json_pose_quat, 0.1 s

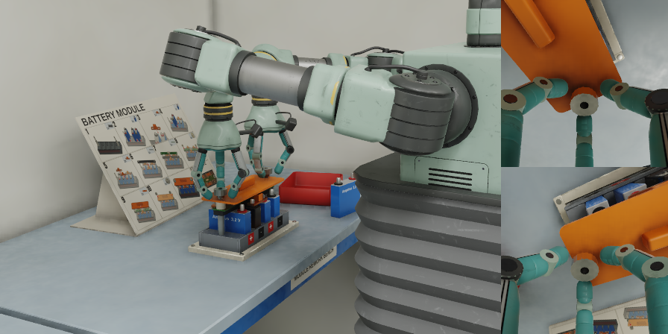R 579 -139 997, 0 0 -100, 69 72 0, 37, tips 0 -27 146, 23 13 147, -23 13 147. L 549 57 995, 0 0 -100, -99 -17 0, 38, tips 0 27 147, 24 -14 147, -24 -14 147. Base. Camera -409 1163 1392, 60 -76 -23, -79 -62 -2
{"right": {"position": [0.579, -0.139, 0.997], "rotation": [0.001, -0.372, -0.928, 0.000], "gripper": 0.037, "thumb": [0.000, -0.027, 0.146], "index": [0.023, 0.013, 0.147], "middle": [-0.023, 0.013, 0.147]}, "left": {"position": [0.549, 0.057, 0.995], "rotation": [0.002, -0.764, 0.646, 0.000], "gripper": 0.038, "thumb": [0.000, 0.027, 0.147], "index": [0.024, -0.014, 0.147], "middle": [-0.024, -0.014, 0.147]}, "base": [0.000, 0.000, 0.000]}

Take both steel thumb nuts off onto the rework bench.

{"right": {"position": [0.578, -0.138, 0.997], "rotation": [0.001, -0.455, -0.891, -0.001], "gripper": 0.038, "index": [0.023, 0.014, 0.147]}, "left": {"position": [0.550, 0.058, 0.995], "rotation": [0.002, -0.703, 0.711, 0.001], "thumb": [0.000, 0.026, 0.147], "index": [0.023, -0.013, 0.147], "middle": [-0.023, -0.014, 0.147]}}
